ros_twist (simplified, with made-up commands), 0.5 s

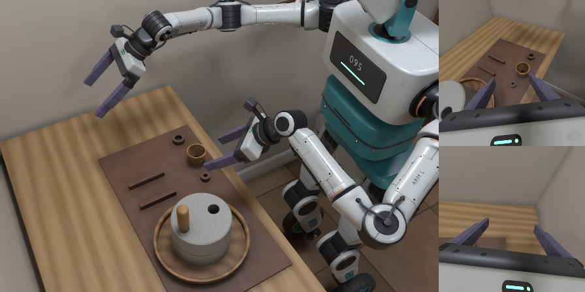R 762 -286 1079, 74 -2 -67, -3 -100 0, 128. L 504 -52 974, 50 -50 -71, -71 -70 0, 93. Base. Camera 836 663 1869, -29 -61 -74, -91 41 2

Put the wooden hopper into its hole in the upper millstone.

right_twist: {linear: {x: 0.000, y: 0.000, z: 0.000}, angular: {x: 0.00, y: 0.00, z: 0.00}}
right_gripper: {position: 0.128}
left_twist: {linear: {x: 0.001, y: -0.115, z: -0.080}, angular: {x: -0.01, y: 0.00, z: -0.10}}
left_gripper: {position: 0.093}
cmd_vel: {linear: {x: 0.000, y: 0.000}, angular: {z: 0.000}}
